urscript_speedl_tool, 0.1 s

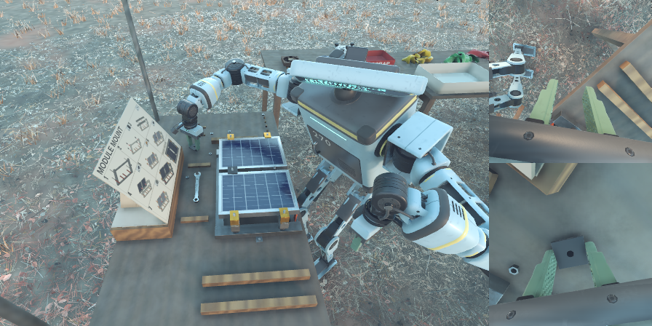R -253 817 997, 1 100 0, -82 0 57, 39. L 319 655 374, -1 100 0, -82 -1 -57, 34. Base. Camera 1643, 0 69 73, 100 0 0

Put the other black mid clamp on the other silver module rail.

speedl(in_tool([0.003, -0.014, -0.140, 0.00, 0.00, 0.00]), a=5) # right
rq_move(255) # right
speedl(in_tool([0.000, 0.000, 0.000, 0.00, 0.00, 0.00]), a=5) # left
rq_move(176) # left
set_base([0.000, 0.000, 0.00])
